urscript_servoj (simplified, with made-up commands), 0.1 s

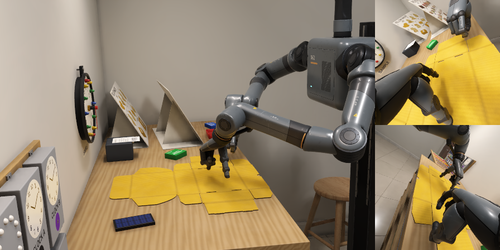R joints 25 70 -56 130 57 -33 1, 448 -93 836, 6 15 -99, 45 88 16, 18, tips 17 23 108, 26 70 109, 6 44 75, -13 40 67. L joints 24 37 -28 106 58 -72 -22, 558 120 844, -1 2 -100, -47 88 2, 68, tips 17 11 123, 29 -103 124, 6 -44 75, -13 -40 67. Torso joints 644. Base. Camera 812 1451 1331, -12 -97 -23, -99 13 -5
right: servoj([0.4442, 1.2200, -0.9745, 2.2667, 1.0003, -0.5766, 0.0094])
right: rq_move(208)
right: set_thumb([0.017, 0.023, 0.108])
right: set_index([0.026, 0.070, 0.109])
right: set_middle([0.006, 0.044, 0.075])
right: set_ring([-0.013, 0.040, 0.067])
left: servoj([0.4221, 0.6436, -0.4904, 1.8481, 1.0205, -1.2622, -0.3783])
left: rq_move(75)
left: set_thumb([0.017, 0.011, 0.123])
left: set_index([0.029, -0.103, 0.124])
left: set_middle([0.006, -0.044, 0.075])
left: set_ring([-0.013, -0.040, 0.067])
set_torso([0.644])
set_base([0.000, 0.000, 0.0000])

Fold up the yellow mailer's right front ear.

right: servoj([0.4186, 1.1830, -1.0001, 2.2191, 0.9606, -0.5487, -0.0118])
right: set_thumb([0.017, 0.022, 0.108])
left: servoj([0.4033, 0.6254, -0.5142, 1.8047, 0.9980, -1.2143, -0.4110])
left: set_index([0.029, -0.103, 0.125])
set_base([0.000, 0.000, -0.0001])
